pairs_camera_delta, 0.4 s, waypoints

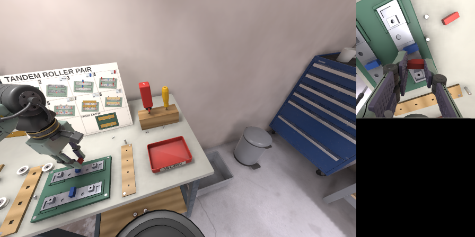R -346 140 455, 1 73 68, 9 -68 73, 25. Base. Head -18 43. Camera 487, 0 -74 -68

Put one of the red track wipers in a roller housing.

position x=-73 y=+28 z=-23 rotation rx=-0.4 ry=-15.6 rz=-13.7 grip=-9
